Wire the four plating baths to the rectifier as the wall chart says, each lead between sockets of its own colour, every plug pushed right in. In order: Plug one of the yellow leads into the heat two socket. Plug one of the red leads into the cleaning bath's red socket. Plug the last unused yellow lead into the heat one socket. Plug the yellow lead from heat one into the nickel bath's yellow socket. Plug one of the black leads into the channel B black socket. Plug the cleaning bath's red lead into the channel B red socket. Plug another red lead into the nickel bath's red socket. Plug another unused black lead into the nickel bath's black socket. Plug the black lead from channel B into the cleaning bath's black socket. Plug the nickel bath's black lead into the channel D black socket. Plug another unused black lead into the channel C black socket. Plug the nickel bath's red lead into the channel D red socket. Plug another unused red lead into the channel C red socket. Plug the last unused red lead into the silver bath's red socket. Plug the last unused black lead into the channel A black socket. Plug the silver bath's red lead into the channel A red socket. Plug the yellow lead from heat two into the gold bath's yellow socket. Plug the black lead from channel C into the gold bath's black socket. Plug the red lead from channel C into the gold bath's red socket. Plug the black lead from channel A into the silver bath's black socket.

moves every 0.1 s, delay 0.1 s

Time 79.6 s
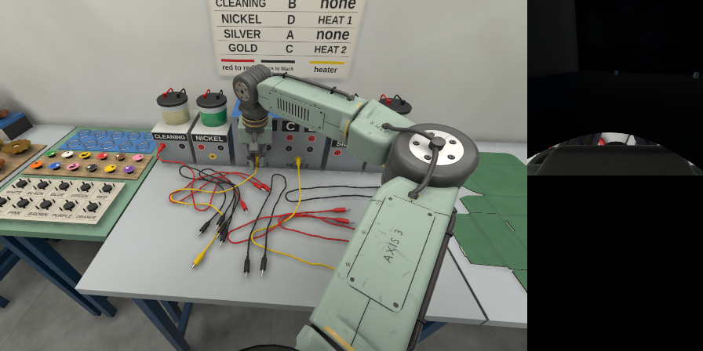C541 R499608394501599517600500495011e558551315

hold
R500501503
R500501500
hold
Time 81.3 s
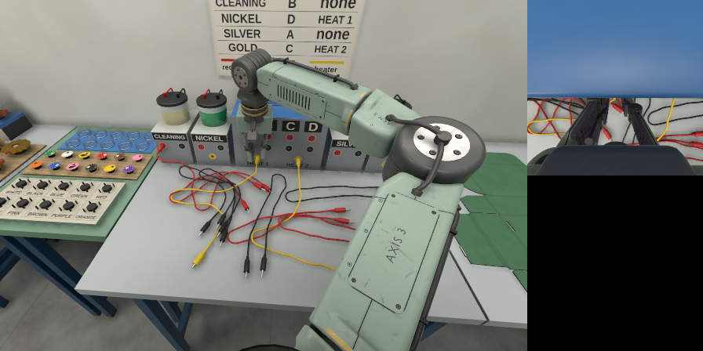C541 R499599392502599516599500489019e557548314

R493490479495520502500
R495497485497533503500
R498499494499548505500e500505503
R500500499501556506500
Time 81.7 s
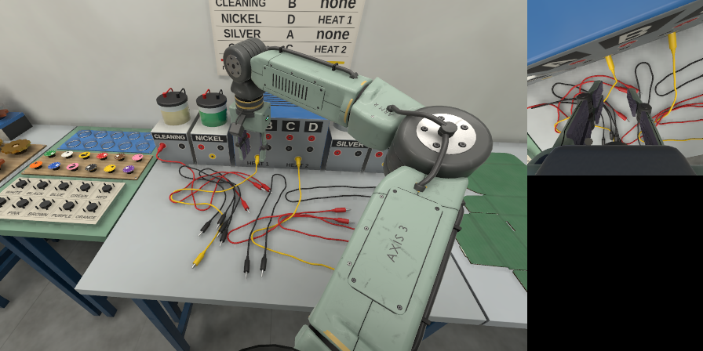C541 R497596386503599510588502452044e556544313

R500501500501558506500
R500500500501558506500
R500500500502558506500e500502501
R500500500502558506500
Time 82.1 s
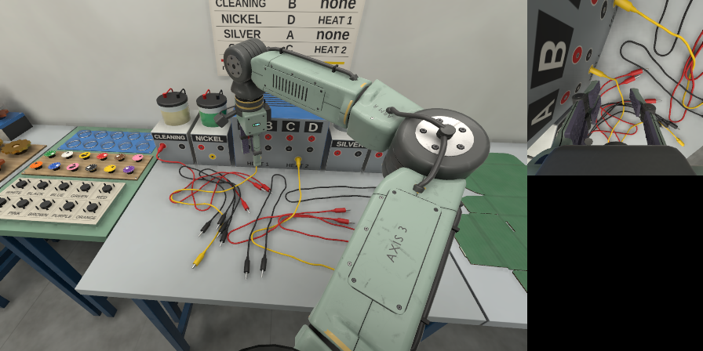C541 R497596386502600510524509403048e556545314

R498501501501555505500
R489503504498542503500
R480508506495526502500e478499516
R480516505493516501500
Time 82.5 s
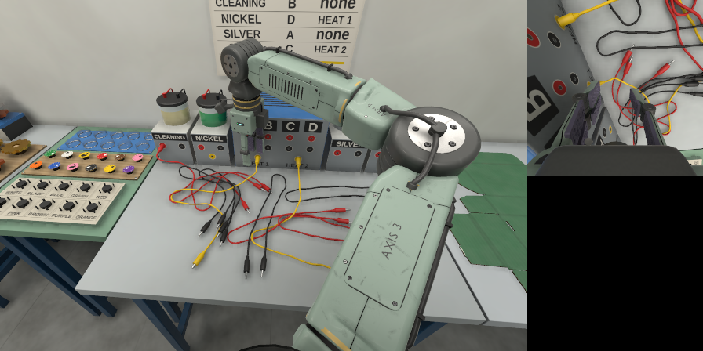C541 R494597387503600507457508410048e554545315

R488520503493511500500
R497518500495506500500
R502513498
R503506498
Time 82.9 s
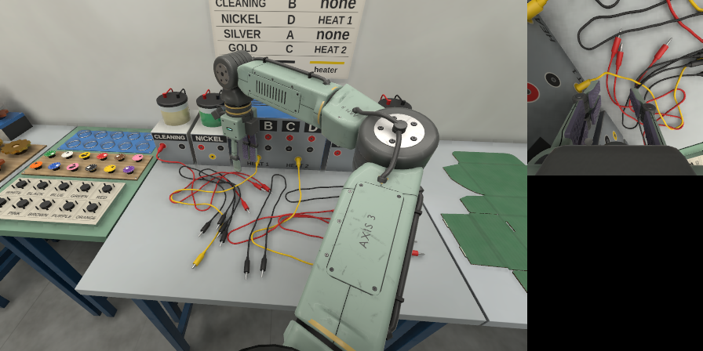C541 R490604387503600498445500416048e548548321

R502502499
hold
hold
hold
R510502493500504500486e510494491
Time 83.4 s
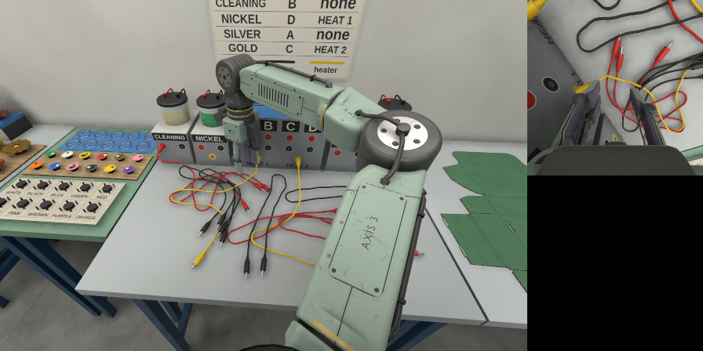C541 R491605387503600498445500416048e549549321

R520504485501508501500e515471477
R530508479501511501500e514451465
R530514479501511501500e505448465
R522520487500510501500e497463477
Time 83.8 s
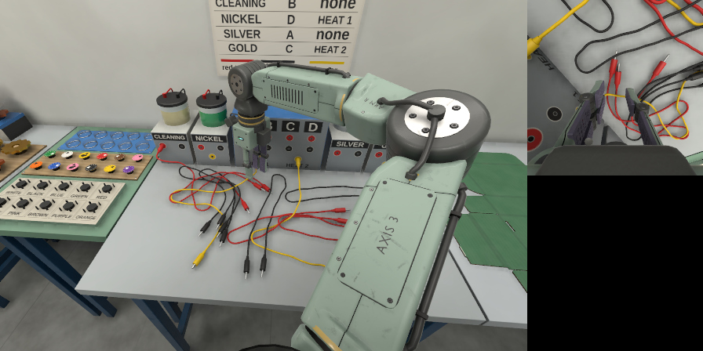C541 R499607381502600499436501423034e553539313

R509514496e495483491
R501505500499502501500e497496499
hold
R500500500500500500500
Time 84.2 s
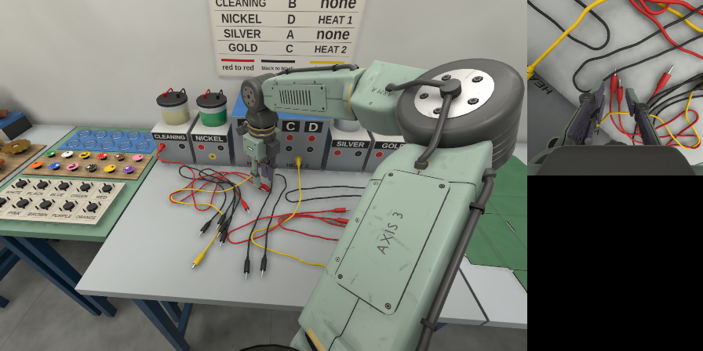C541 R503612379500600499431499428034e552529307

hold
R500501500
R500507500500498500500
R499514500501497501500
R499514500501497501500e507512503
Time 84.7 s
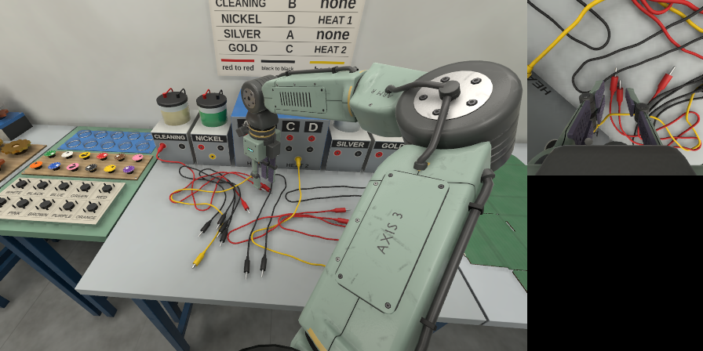C541 R503614379500600499432500426034e552530307

R499510499501498500500e507511503
R500505500
R500503500500499500500
hold
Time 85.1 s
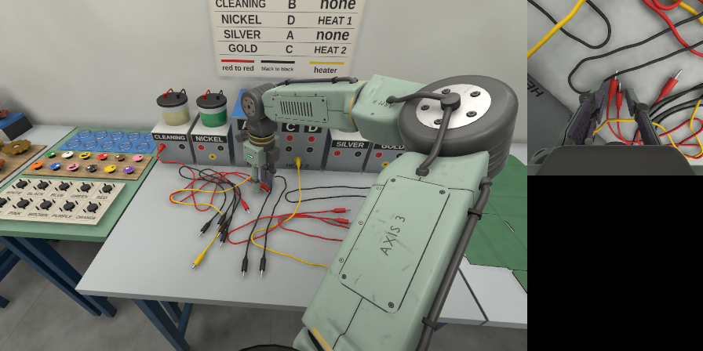C541 R503617379500600500434501425034e554533308

R500503500500500501483
hold
hold
hold
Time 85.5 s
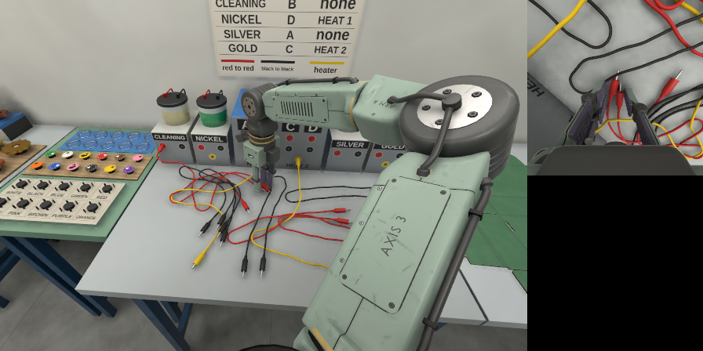C541 R503617379500600501434501425027e555533308

hold
hold
hold
R499503499499500501504
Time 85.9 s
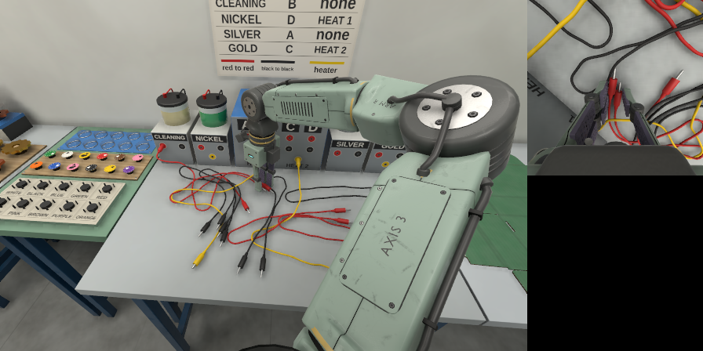C541 R503617379500600501434501425023e555533308

hold
hold
hold
hold
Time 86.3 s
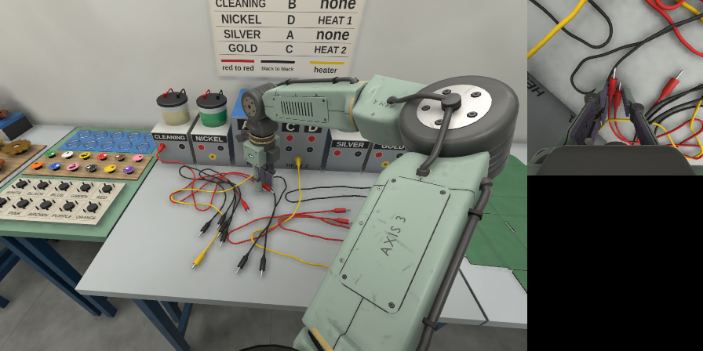C541 R503617379500600501434501424023e555533308

hold
hold
hold
hold
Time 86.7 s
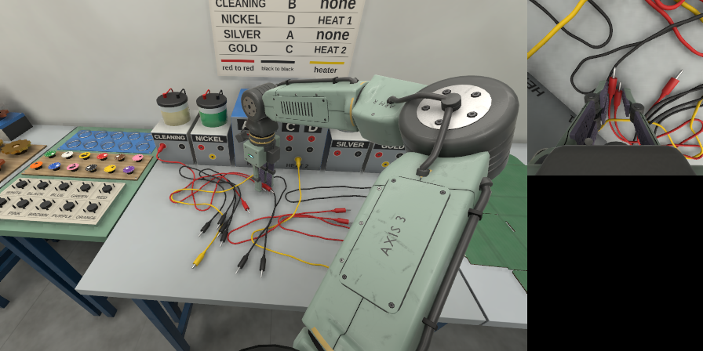C541 R503617379500600501434501424023e555533308

hold
hold
hold
hold
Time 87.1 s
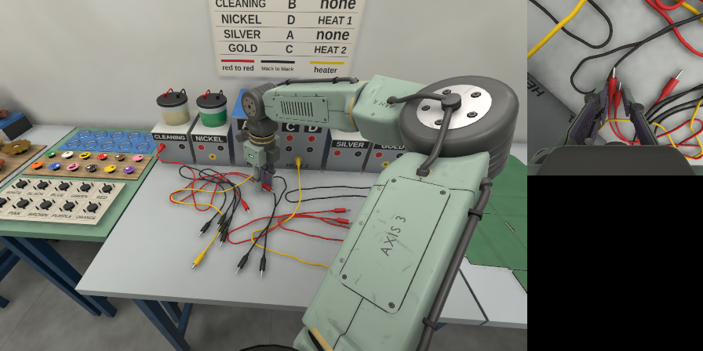C541 R503617379500600501434501424023e555533308

hold
hold
hold
hold
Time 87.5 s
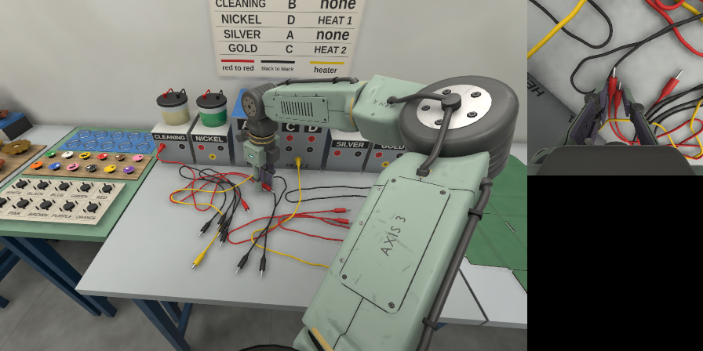C541 R503617379500600501434501424023e555533308

hold
hold
hold
hold
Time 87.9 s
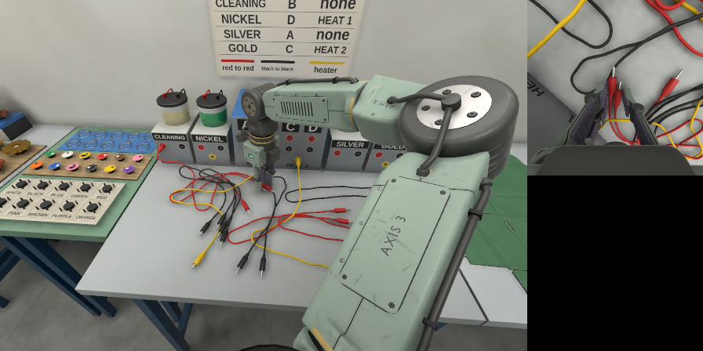C541 R503617379500600501434501424023e555533308

hold
hold
hold
hold
